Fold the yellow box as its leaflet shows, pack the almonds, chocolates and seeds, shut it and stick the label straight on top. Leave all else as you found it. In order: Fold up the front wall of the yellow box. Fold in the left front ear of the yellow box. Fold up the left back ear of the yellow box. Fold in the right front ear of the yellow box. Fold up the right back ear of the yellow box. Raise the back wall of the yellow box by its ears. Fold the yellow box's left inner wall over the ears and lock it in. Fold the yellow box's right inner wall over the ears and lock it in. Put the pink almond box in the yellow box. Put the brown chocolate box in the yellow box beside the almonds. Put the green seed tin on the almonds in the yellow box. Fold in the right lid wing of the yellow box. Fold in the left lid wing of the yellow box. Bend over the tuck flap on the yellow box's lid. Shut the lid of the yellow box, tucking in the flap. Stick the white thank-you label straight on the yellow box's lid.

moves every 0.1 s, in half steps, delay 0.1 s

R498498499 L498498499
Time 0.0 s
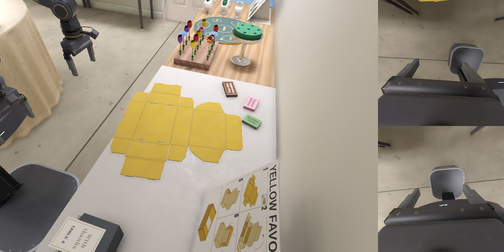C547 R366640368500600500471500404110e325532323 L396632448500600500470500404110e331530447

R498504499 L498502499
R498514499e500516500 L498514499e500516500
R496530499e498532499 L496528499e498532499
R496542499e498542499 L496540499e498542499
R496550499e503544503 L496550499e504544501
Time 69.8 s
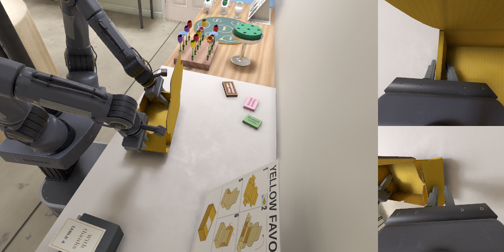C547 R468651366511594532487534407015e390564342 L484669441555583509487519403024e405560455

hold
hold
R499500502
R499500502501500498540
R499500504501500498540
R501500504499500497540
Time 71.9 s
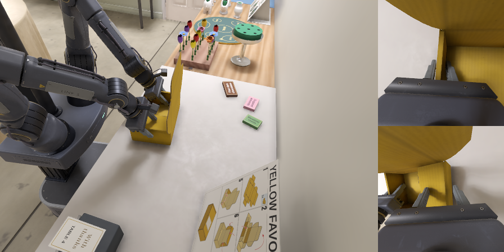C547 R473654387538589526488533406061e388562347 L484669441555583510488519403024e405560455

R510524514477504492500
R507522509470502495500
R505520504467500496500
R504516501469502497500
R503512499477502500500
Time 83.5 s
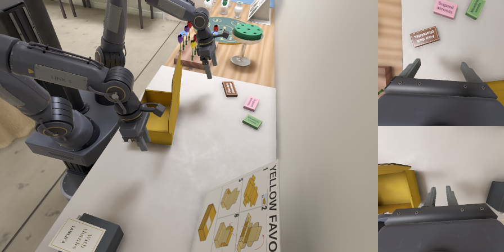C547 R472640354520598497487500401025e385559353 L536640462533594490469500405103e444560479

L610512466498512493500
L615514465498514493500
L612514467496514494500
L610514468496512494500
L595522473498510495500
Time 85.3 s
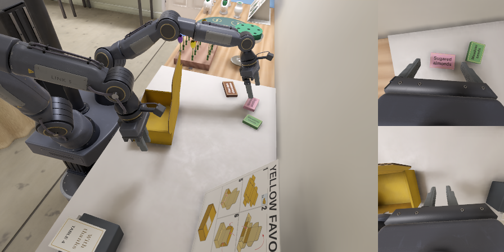C547 R472640354520598497487500401025e385559353 L583654449537591480453500412103e484592468

hold
L499514497
L500530494e507514488
L502544490
L500550487
L499550491
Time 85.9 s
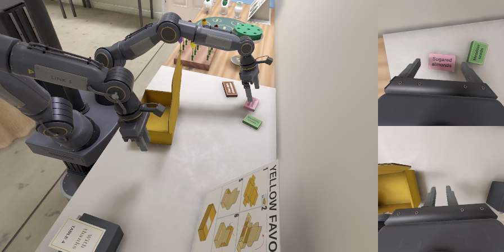C547 R472640354520598497487500401025e385559353 L584660447537591480453500412103e485595467

L499542497
L497532501
L497524501
L497512501
hold
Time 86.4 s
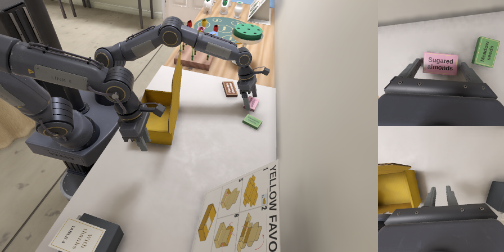C547 R472640354520598497487500401025e385559353 L584671446537591480453500412103e486598466

hold
hold
L499498502500500500497
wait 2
L498498499
hold
L498498499500500500497
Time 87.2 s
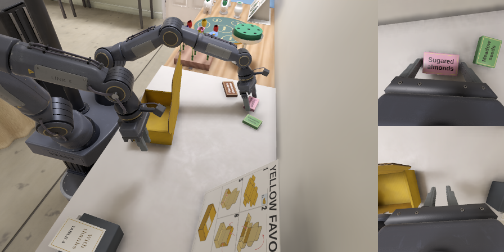C547 R472640354520598497487500401025e385559353 L584671446537591480453500412100e486598466

L497498501
L497498501500500500497
hold
L499498502500500500497
hold
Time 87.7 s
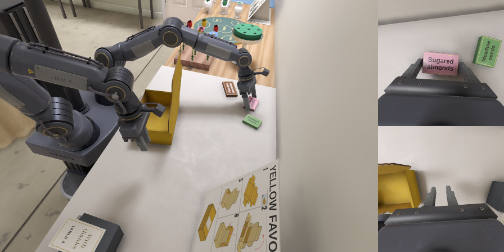C547 R472640354520598497487500401025e385559353 L584671446537591480453500412094e486598466

L497498501500500500497
L498498499
L498498499500500500497
hold
hold
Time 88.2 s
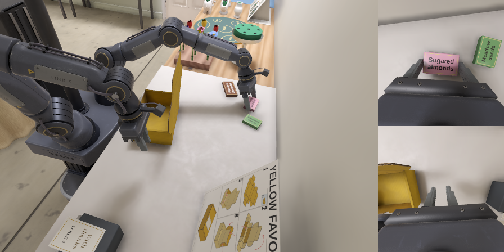C547 R472640354520598497487500401025e385559353 L584671446537591480453500412088e486598466

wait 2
L497480501
L495460502
L483446506
L465444515500498500500
L434452529500496500500
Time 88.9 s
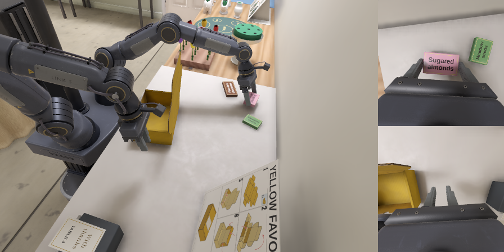C547 R472640354520598497487500401025e385559353 L582663447537591480453500412088e484594466

L406462542500494500500
L388468549500492500500
L388470549500492500500e409418533
L386472550500492500500e406428536
L388472550499492502500e406438542
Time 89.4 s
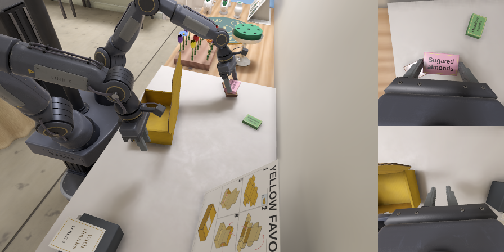C547 R471640354520598497487500401025e385559353 L553653460539590483459500409088e459567476

L388472550499494502500e406450548
L386472550500494500500
L387476546502494501500
L386478543501492503500
L384484538
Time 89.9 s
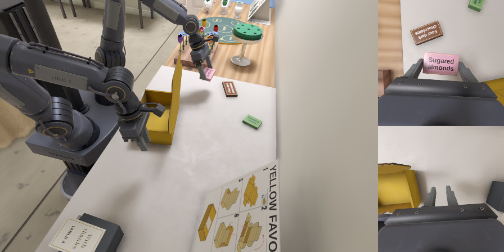C547 R471640354520598497487500401025e385559353 L523647472540590485465500406088e431557493

L383490536499494502500
L380496531
L385496522502494501500
L403494503502494501500
L414494484502492501500
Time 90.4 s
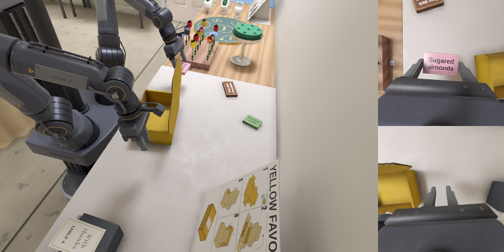C547 R471640355520598497487500401025e385559353 L496646478540591486468499405088e411566522

L435494457502492501500
L451492435502492501500
L469490410500490500500
L482490391500490500500
L487490378500490500500
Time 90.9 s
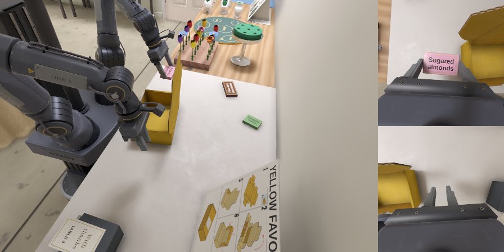C547 R471640354520598497487500401025e385559353 L482644461541590490476500403088e408569526

L489490379499490502500
L491490380497490501500
L491492380498492499500
L490504398498492499500
L494518419498494499500
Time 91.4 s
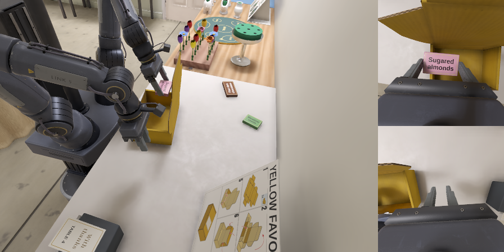C547 R472640354520598497487500401025e385559353 L480643430542591494484500401088e424558501

L497534456e515492437
L498540487
L497526501500500500500
hold
hold
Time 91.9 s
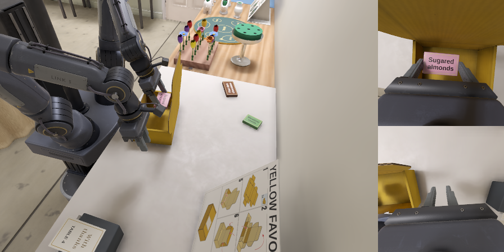C547 R471640354520598497487500401025e385559353 L479650421542591495487500401088e428556486

L499498502
hold
hold
L499500502
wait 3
L499516502
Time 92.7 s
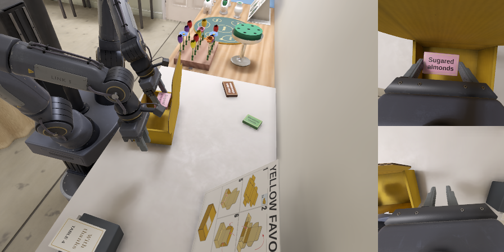C547 R471640354520598497487500401025e385559353 L479651422542591495487500401088e428556485

L497536501500498500500
L497556503
L497564503498496499500
L497560503
L497550501
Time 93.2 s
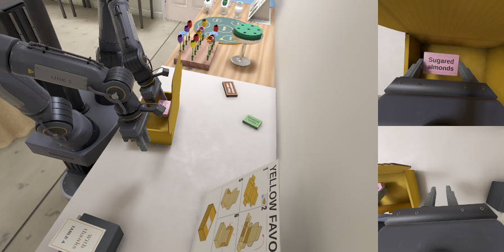C547 R472640354520598497487500401025e385559353 L479663422542591495489500401088e431556478

L497536501
L497524501
L497510501
hold
hold
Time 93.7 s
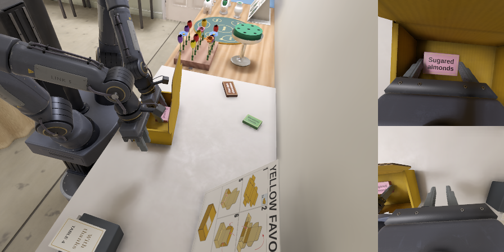C547 R471640354520598497487500401025e385559353 L479670422542591495489500401088e433557470

L499500502500500500509
hold
hold
hold
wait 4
L497486501
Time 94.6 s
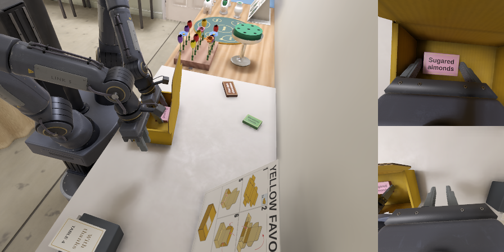C547 R471640354520598497487500401025e385559353 L479671422542591495489500401097e433557469

L497466501
L500442500
L500422500
L499412504500498500500
L498412510500496500500
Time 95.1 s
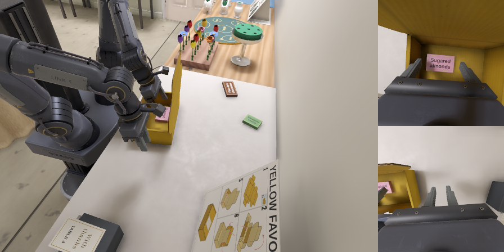C547 R472640354520598497487500401025e385559353 L479657422542591495489499401097e430556479

L500434536499488502500
L501466577496474505500
L504488612493462508500
L503498625491458507500
L503500625491458507500
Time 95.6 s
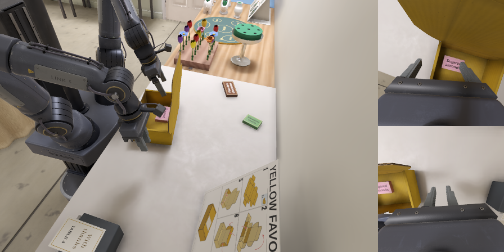C547 R472640354520598497487500401025e385559353 L480645440538592500510495401097e424557499

L503500627492456510500
L506500622492456510500
L514502612493456508500
L528502598493456508500
L546500585493456508500
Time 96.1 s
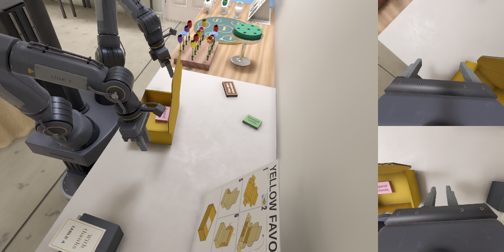C547 R471640354520598497487500401025e385559353 L482646471529595505549490413097e412564519

L566498565493456508500
L583500546492456510500
L600500528492456510500
L612500515493456508500
L618500505493456508500e611494389
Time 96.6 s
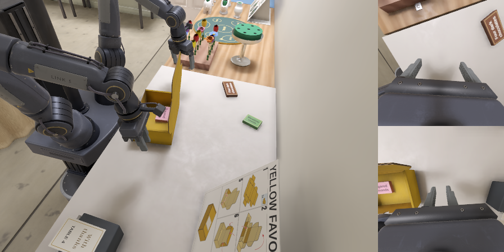C547 R471640354520598497487500401025e385559353 L503646485518598507580490441097e422559506

L620500497493456508500
L621498489493458506500
L619500484492458505500
L615500478491458507500
L613500476491458507500
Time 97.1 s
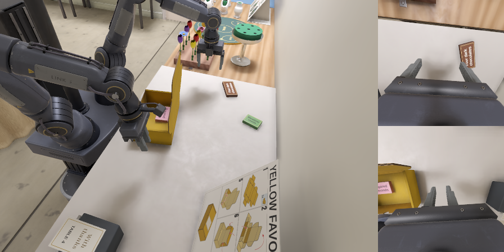C547 R472640354520598497487500401025e385559353 L535646483507600505597495477097e453564481

L605506475492462505500
L596514476492464504500
L571528481495474502500
L533540491497488501500
L509538499
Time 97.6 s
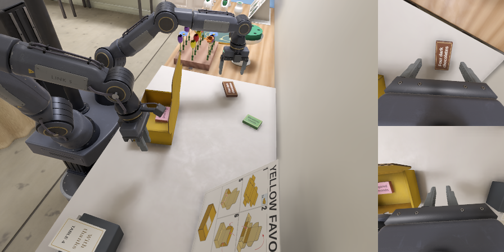C547 R472640354520598497487500401025e385559353 L559652477500600500600500508097e480587473

L500518500
hold
L498498499
hold
L498504499500500500475
L500518494
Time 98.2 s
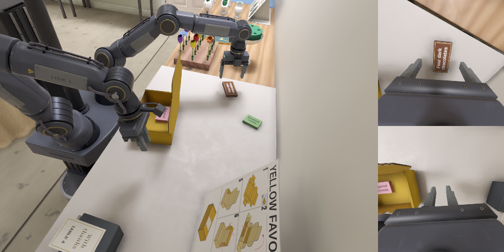C547 R471640354520598497487500401025e385559353 L560656477500600500600500508097e482589473

L502534490
L504546489
L502548490
L500546494
L499538497
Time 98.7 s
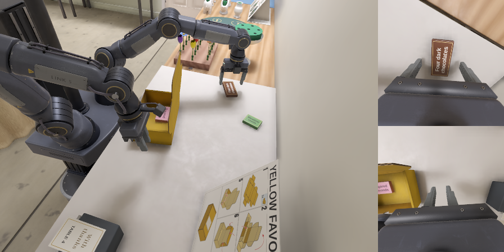C547 R472640354520598497487500401025e385559353 L561665474500600500600500508095e484592472

L498530499
L498518499
L500508500
hold
L497498501
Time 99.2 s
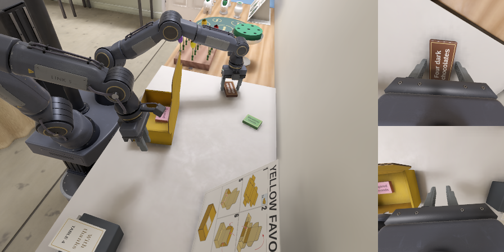C547 R472640354520598497487500401025e385559353 L561672474500600500600500508072e485594471

hold
hold
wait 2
L498496499
hold
hold
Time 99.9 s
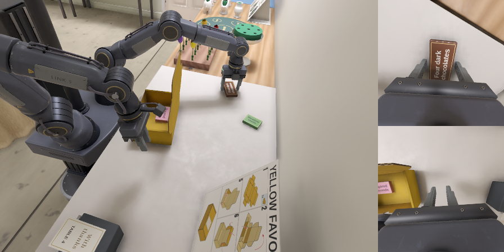C547 R472640354520598497487500401025e385559353 L561672474500600500600500508072e485594471

hold
L497500501500500500497
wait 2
L498498499501500498497
hold
L498498499500500500497
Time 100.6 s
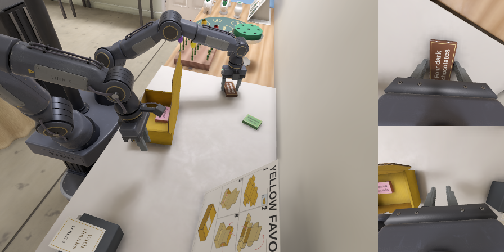C547 R472640354520598497487500401025e385559353 L561672474500600500600500508067e485593471

hold
L499498502500500500497
L497498501
L497498501500500500497
hold
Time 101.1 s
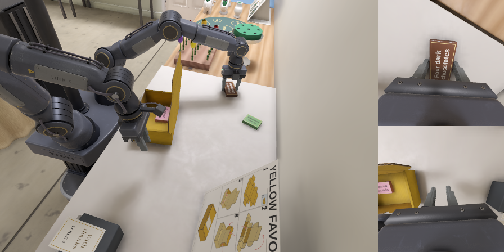C547 R472640354520598497487500401025e385559353 L561672474500600500600500508058e485593471

L498498499500500500497
hold
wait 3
L497480501
L496458501500502500500
L483436505499508497500
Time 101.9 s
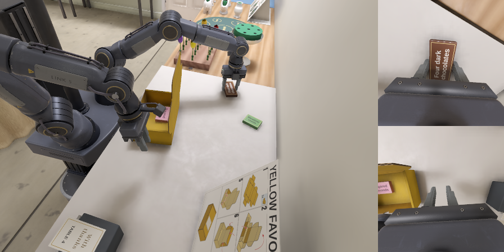C547 R472640354520598497487500401025e385559353 L561671474500600500600500508058e484593471

L465428508499518496500
L434424516501534492500
L409426522500550489500
L397428524500556489500
L397430524500554489500
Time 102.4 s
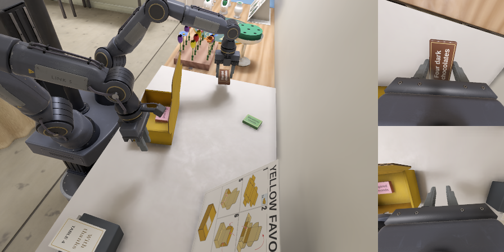C547 R471640354520598497487500401025e385559353 L548653477506600499598494484058e468574476

L394430521501552492500
L393434518501548492500
L393440512500540494500
L388442508499532497500
L387448501499524502500
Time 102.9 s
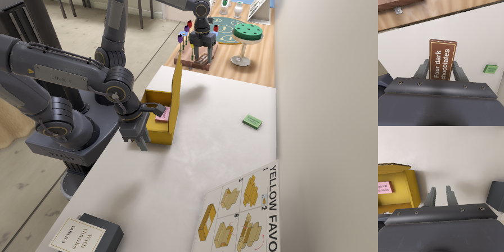C547 R471640354520598497487500401025e385559353 L520636482514599495581486443058e437559494

L384454496501516503500
L384460491502506505500
L377464487501500509500
L375470482500492513500
L377474476502484513500
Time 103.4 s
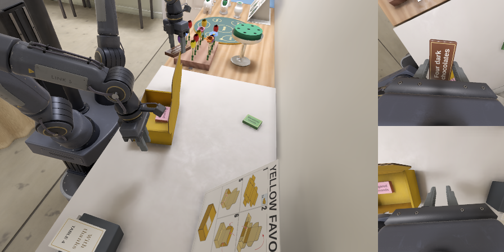C547 R472640354520598497487500401025e385559353 L490625480511599494573488432058e412563516

L379478469502482513500
L392482464502486513500
L405488457502492513500
L419494447502498511500e507506511
L435500438501506509500
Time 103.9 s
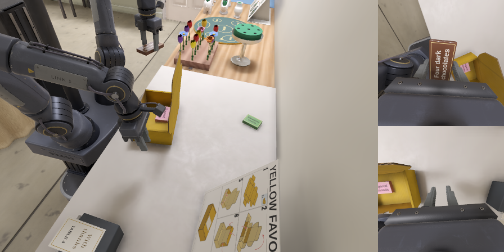C547 R471640354520598497487500401025e385559353 L460620472501600496580496440058e402570527

L455506432501512509500
L473510424500520506500
L488516417501528503500
L506524408500534500500
L521530401500540500500
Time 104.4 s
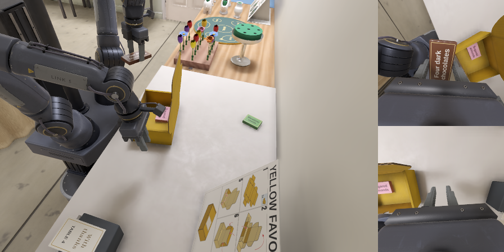C547 R471640354520598497487500401025e385559353 L450623454496600498571501429058e410565521

L536534396499546497500
L544536391499550497500
L550538388499552497500
L551538391498552495500
L551540391498552495500
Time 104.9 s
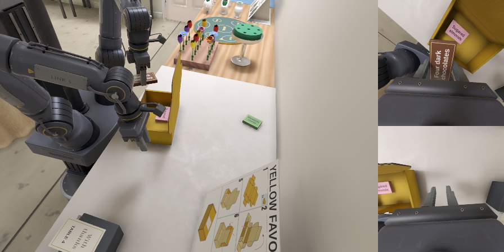C547 R471640354520598497487500401025e385559353 L459632426496600500535501406058e428557495

L551540391498552495500
L547546402499546496500
L536550426499536497500
L522554457499522497500
L508550484
